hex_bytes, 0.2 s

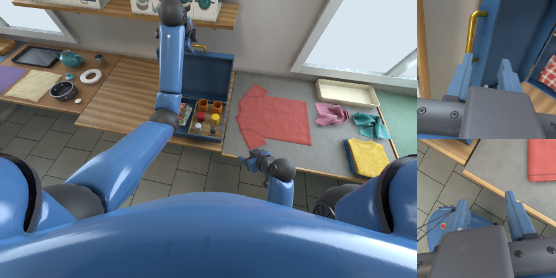R 172 651 243, -28 81 51, 88 0 47, 50. L -76 396 658, 12 77 63, -11 64 -76, 37. Base. Head 0 63. Camera 783, 0 89 45, 100 0 0

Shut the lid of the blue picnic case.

80080080080080080077E7F57058F77FF8018419C5800800800800800
